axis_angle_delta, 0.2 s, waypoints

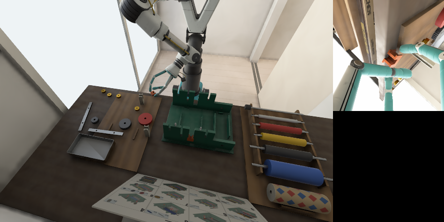R 490 -182 6, 62 -53 -58, 44 -37 82, 51, tips 0 37 173, 25 15 200, -25 15 199. Base. Camera 1109 58 644, -61 -17 -77, -22 97 -4

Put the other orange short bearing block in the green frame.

position: 0.0 0.0 0.0; gripper: 3.7; thumb: 0.0 0.0 0.0; index: -1.0 -0.6 0.1; middle: 1.0 -0.6 0.1
base: 0.0 0.0 0.0
